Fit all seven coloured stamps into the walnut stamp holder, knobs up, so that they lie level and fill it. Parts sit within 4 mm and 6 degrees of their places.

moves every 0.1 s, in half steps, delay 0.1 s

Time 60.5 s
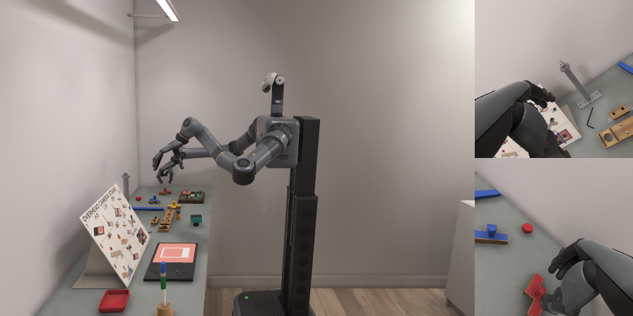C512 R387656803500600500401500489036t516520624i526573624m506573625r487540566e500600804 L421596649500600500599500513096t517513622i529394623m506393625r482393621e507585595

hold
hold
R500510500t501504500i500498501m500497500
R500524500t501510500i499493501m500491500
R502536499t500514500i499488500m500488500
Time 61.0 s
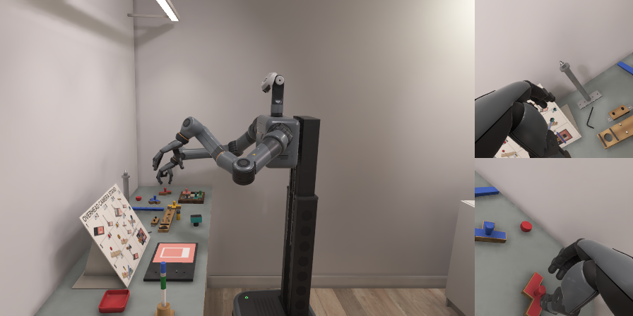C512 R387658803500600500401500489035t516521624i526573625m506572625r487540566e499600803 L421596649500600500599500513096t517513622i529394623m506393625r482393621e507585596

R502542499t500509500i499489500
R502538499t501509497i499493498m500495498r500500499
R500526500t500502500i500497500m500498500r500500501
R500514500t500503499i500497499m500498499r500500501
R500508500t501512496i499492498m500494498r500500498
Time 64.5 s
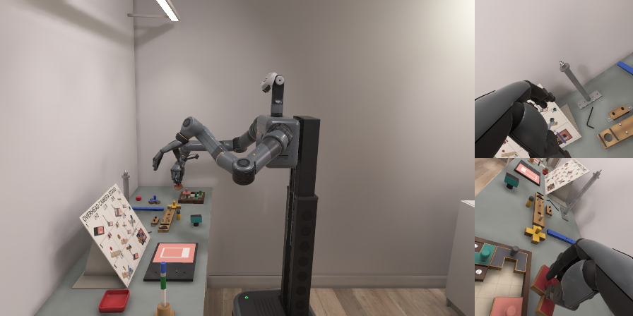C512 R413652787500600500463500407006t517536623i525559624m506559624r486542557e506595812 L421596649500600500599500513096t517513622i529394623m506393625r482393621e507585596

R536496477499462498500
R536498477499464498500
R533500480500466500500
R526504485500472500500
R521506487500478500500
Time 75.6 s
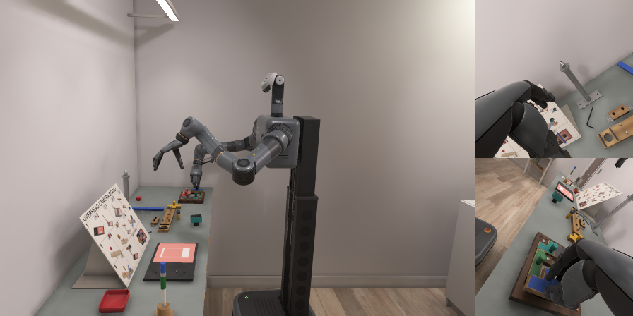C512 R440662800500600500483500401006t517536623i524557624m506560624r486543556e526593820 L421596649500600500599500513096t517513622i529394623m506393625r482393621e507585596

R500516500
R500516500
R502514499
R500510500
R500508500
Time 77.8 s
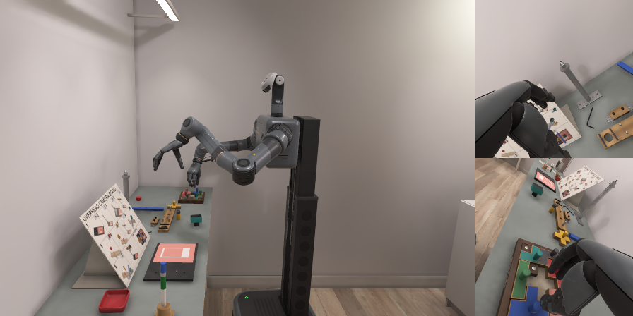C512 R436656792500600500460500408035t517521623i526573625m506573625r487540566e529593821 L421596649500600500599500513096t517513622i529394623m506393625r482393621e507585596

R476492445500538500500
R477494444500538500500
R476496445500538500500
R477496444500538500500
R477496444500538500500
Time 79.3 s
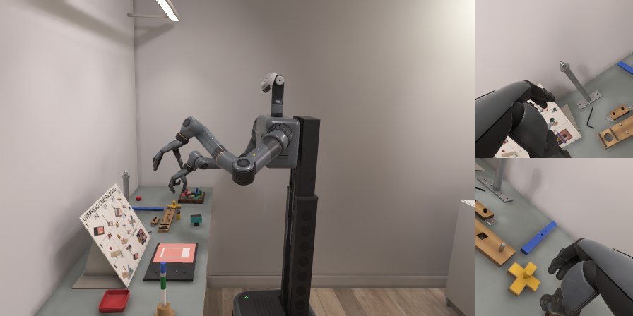C512 R416654746501600499400501493035t517521623i526573625m506573625r487540566e519617795 L421596649500600500599500513096t517513622i529394623m506393625r482393621e507585596

R486506460503528501500
R490508470502522499500
R492508481500514500500
R496508491500508500500
hold
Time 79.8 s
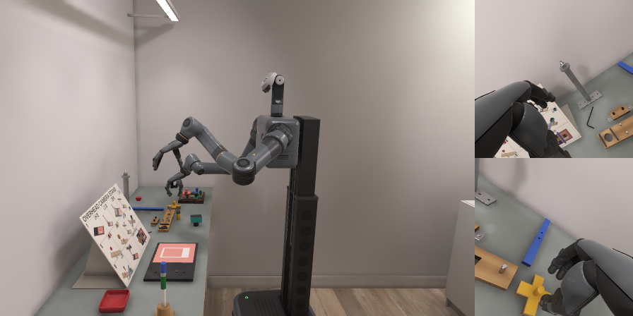C512 R413656738500600500401500514035t517521623i526573625m506573625r487540566e513621782 L421596648500600500599500513096t517513622i529394623m506393625r482393621e507585596

R500502500
hold
hold
R500512500t500502501i500496500m500497500
R501526502t500508501i499491500m500491500
R501538502t500512500i499487500m500488500
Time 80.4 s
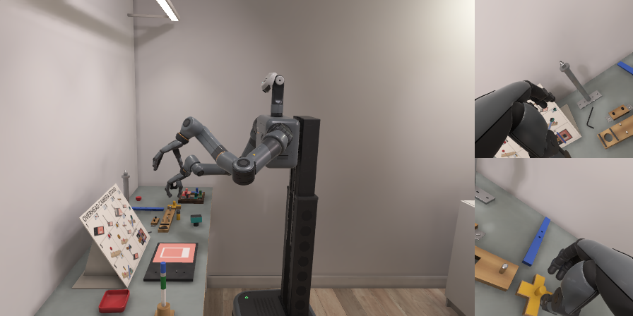C512 R413659738501600500401501515032t517522624i526570625m506571625r487540566e513622782 L421596649500600500599500513096t517513622i529394623m506393625r482393621e507585596

R500542500t500513500i499491500m500488500
R502538499t501509497i500495498m500496498r500500499
R502526499t500501500i500497500m500498500r500500501
R501516502t500503499i500497499m500498499r500500501
R500508500t501511497i499493498m500493498r500500498
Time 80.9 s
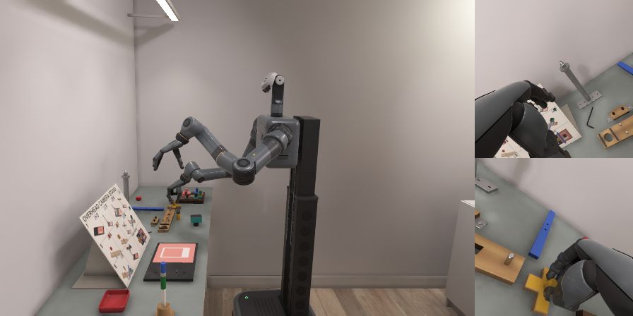C512 R413667738501600500401501515010t517533623i525560625m506560625r487540567e514623781 L421596649500600500599500513096t517513622i529394623m506393625r482393621e507585596

Rt502522492i499489496m500489495
Rt503524491i499489496m500489495r500500497
Rt503521492i499490497m500490496r500500497
Rt503519493i499491497m500491496r500500497
Rt502517494i499492497m500492497r500500497
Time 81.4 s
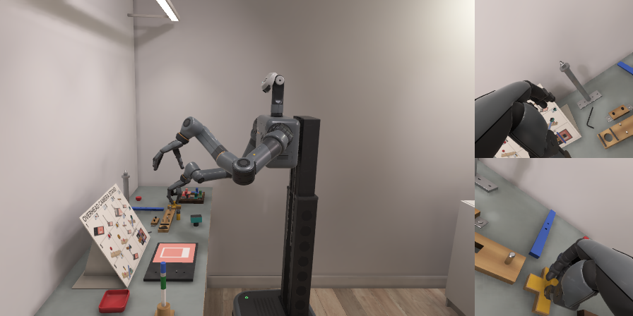C512 R413668738500600500401500515006t516535623i524558624m506558624r487540563e514623780 L421596649500600500599500513096t517513622i529394623m506393625r482393621e507585596

Rt502515495i499493497m500493497r500500497
Rt502513496
Rt502512496i500494498m500494497r500501497
hold
Rm500494498
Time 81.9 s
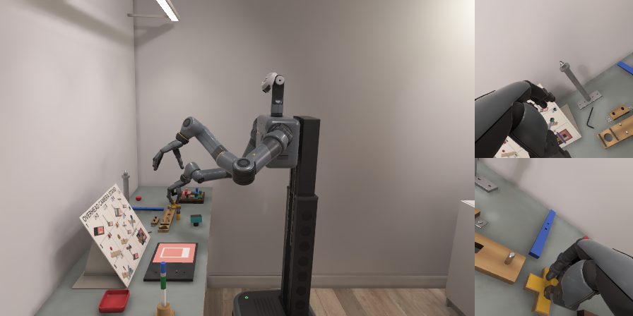C512 R413668738500600500401500515007t517535623i525558624m506558624r487541558e514623780 L421596649500600500599500513096t517513622i529394623m506393625r482393621e507585596

R500498500r500501499
R501486502
R500468504
R505450513
R512440530
R522442554
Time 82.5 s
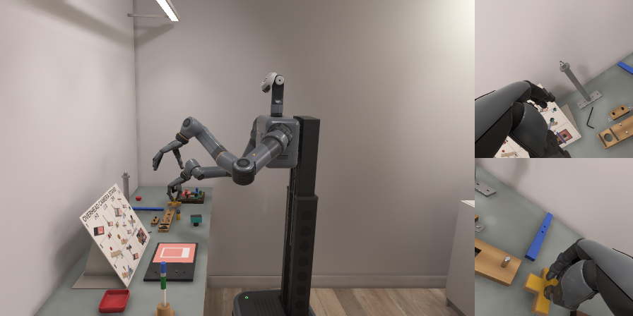C512 R413662739500600500401500515007t517535623i525559624m506559625r487542557e515622782 L421596649500600500599500513096t517513622i529394623m506393625r482393621e507585596

R530448574500502500500t501511496i500494498r500501499
R538460588
R541472596
R540482598e560476558
R539488596t501513496m500493497e562474552
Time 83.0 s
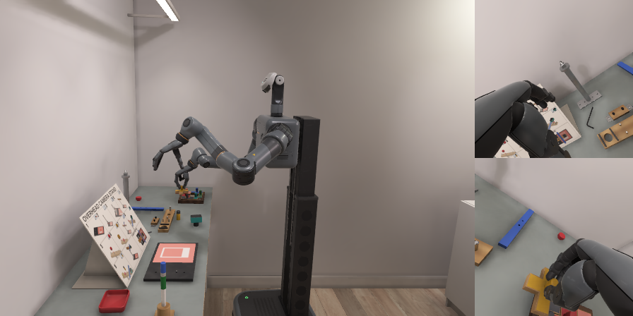C512 R422649759500600500401500515007t517535623i525558624m506558625r486543556e526619794 L421596649500600500599500513096t517513622i529394623m506393625r482393621e507585596

R538496593500502500500t501514496i499493498e563476544
R536506585
R530516568
R521522547t501512496
R511522528t501511496i500494498m500494497
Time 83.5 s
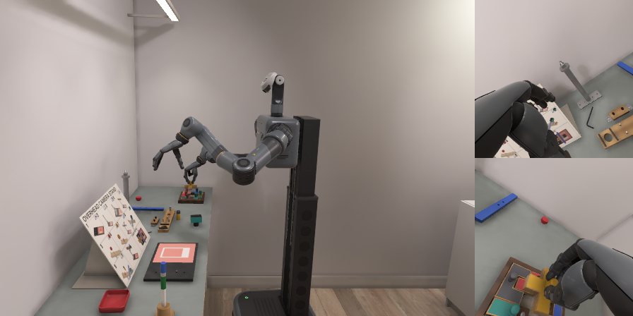C512 R432649782500600500401500516007t516535623i525558625m506558625r486543556e542613805 L421596649500600500599500513096t517513622i529394623m506393625r482393621e507585596

R505518511t501510497i500495498
R502510504m500495497
Rm500495498
Rt501511497
Rt501512496i500494498m500494497
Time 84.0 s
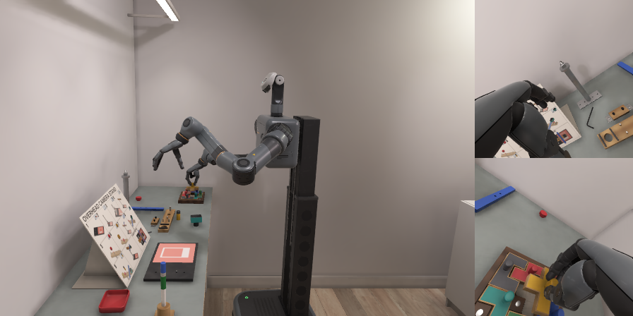C512 R433653786500600500401500516007t516535623i525558624m506559624r486543556e545613805 L421596649500600500599500513096t517513622i529394623m506393625r482393621e507585596

R499502498
R501520497501502502500
R501536497503502503500
R501538497
R502528499t502513496m500493497
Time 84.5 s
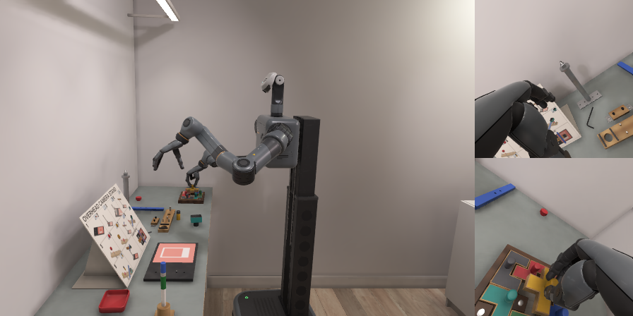C512 R433657786499600501401499517007t516535623i525558624m506559624r486543556e545614804 L421596649500600500599500513096t517513622i529394623m506393625r482393621e507585596

R500520500501500502500
R500518500
R500518500
R502518499
R502514499
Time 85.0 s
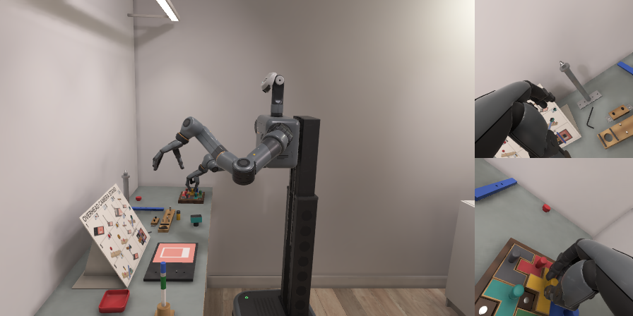C512 R433664786498600502401498517007t517535623i525559624m506559624r486543556e546615802 L421596649500600500599500513096t517513622i529394623m506393625r482393621e507585596

R500510500
R500506500
hold
hold
Rt501509497i500495498m500495498
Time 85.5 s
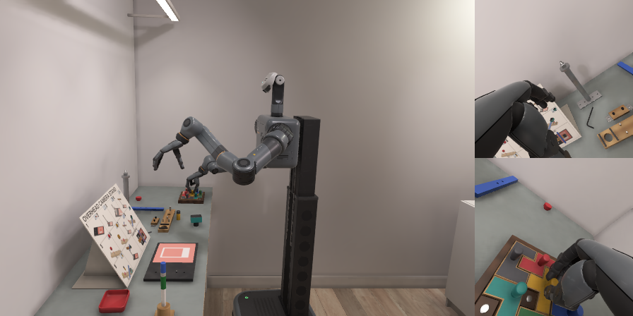C512 R433666786498600502401498517007t517535623i525558624m506559624r486543556e546616801 L421596649500600500599500513096t517513622i529394623m506393625r482393621e507585596

Rt500503499i500498499m500498499
Rt500499500i500501500m500501500
Rt500499500i500501500m500501500
Rt500499500i500502500m500502500
R500498500t500498500i500502500m500502500
R500490500t500494500i501506500m500506500r500499502
R500478500t500489500i501511500m500512500r500499505
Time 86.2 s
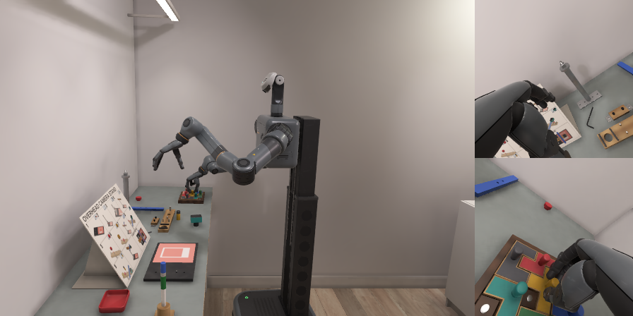C512 R433666786498600502401498517013t516532623i525562624m506562624r486543556e546616801 L421596649500600500599500513096t517513622i529394623m506393625r482393621e507585596

R501458502t500490500i501510500r500499505
R501438502r500499505
R500418500499500498500r500499505
R500406500r500499505
R498404501499500498500e479478528
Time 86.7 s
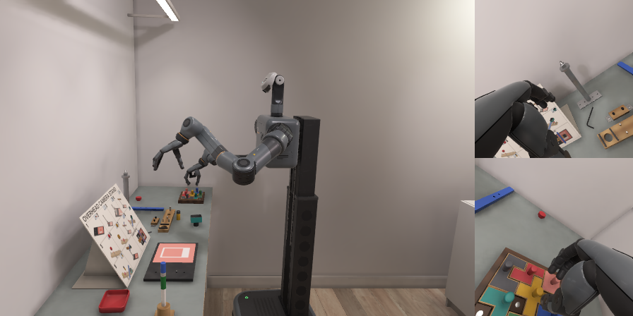C512 R433650786499600501401498517035t516521623i526572624m506573624r487541564e545613804 L421596649500600500599500513096t517513622i529394623m506393625r482393621e507585596

R498412501
R498426501497500499500
R500442500
R500462500499500498500
R500478500
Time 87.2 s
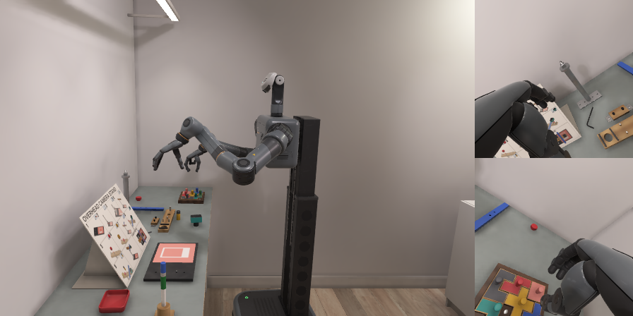C512 R433630786499600500401499517035t516521623i526573624m506573624r487540566e540609809 L421596649500600500599500513096t517513622i529394623m506393625r482393621e507585596

hold
hold
R500500500
hold
hold
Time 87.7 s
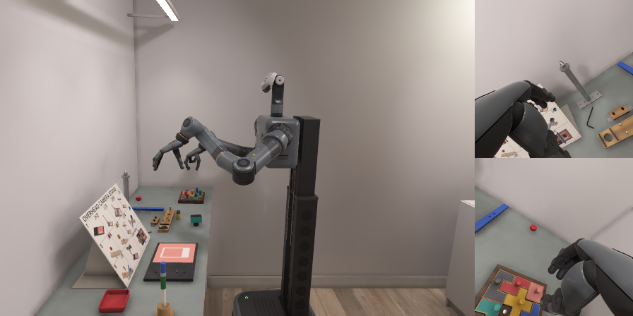C512 R433628786500600500401500517035t516521623i526573624m506573624r487540566e539609810 L421596649500600500599500513096t517513622i529394623m506393625r482393621e507585596

hold
hold
hold
hold
hold
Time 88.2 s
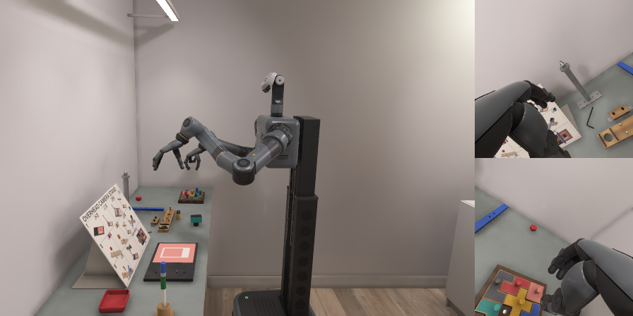C512 R433628786500600500401500517035t516521623i526573624m506573624r487540566e539609810 L421596649500600500599500513096t517513622i529394623m506393625r482393621e507585596

done
